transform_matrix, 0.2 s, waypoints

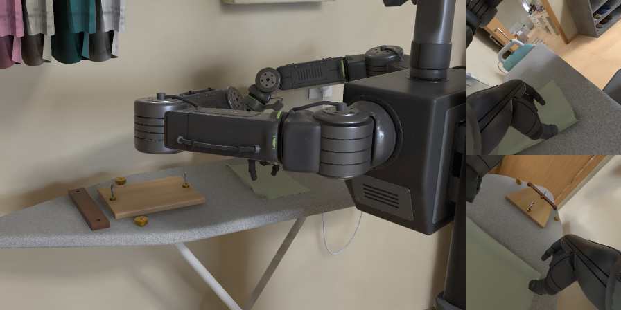R 611 -71 932, -1 0 -100, 38 92 0, 26, tips 12 13 105, 12 66 105, 5 37 62, -8 34 55, -18 33 50. L 445 -9 932, -1 -1 -100, 22 97 -1, 26, tips 13 -13 105, 13 -66 105, 5 -36 63, -8 -34 55, -18 -33 50. Base. Camera -429 895 1405, 70 -64 -32, -68 -74 0
right matrix: -0.923 0.384 -0.006 0.611 0.384 0.923 0.002 -0.071 0.006 0.000 -1.000 0.932; gripper: 0.026; thumb: 0.012 0.013 0.105; index: 0.012 0.066 0.105; middle: 0.005 0.037 0.062; ring: -0.008 0.034 0.055; little: -0.018 0.033 0.050
left matrix: -0.975 0.222 -0.014 0.445 0.222 0.975 -0.008 -0.009 0.012 -0.011 -1.000 0.932; gripper: 0.026; thumb: 0.013 -0.013 0.105; index: 0.013 -0.066 0.105; middle: 0.005 -0.036 0.063; ring: -0.008 -0.034 0.055; little: -0.018 -0.033 0.050
base: 0.000 0.000 0.000

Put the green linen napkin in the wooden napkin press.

right matrix: -0.762 0.647 -0.031 0.586 0.647 0.762 0.035 -0.099 0.046 0.007 -0.999 0.943; thumb: 0.012 0.012 0.105
left matrix: -0.992 -0.113 -0.056 0.460 -0.110 0.993 -0.050 -0.012 0.062 -0.043 -0.997 0.940; thumb: 0.013 -0.012 0.105; ring: -0.008 -0.035 0.055; little: -0.017 -0.032 0.050
